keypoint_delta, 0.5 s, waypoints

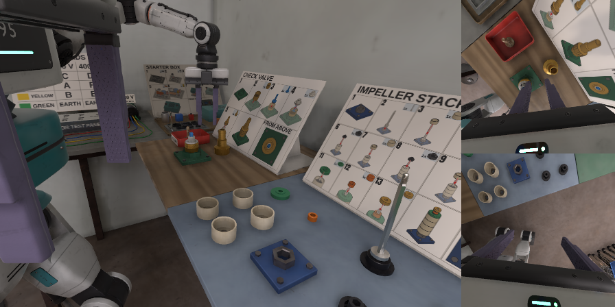R -120 104 181, 0 100 0, 3 0 -100, 128. L -72 207 785, -1 100 -1, 100 1 5, 36. Base. Camera 330, 1 38 93, 100 -2 0

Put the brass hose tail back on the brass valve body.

R500500500 L548514525537499502466500499 B500500500
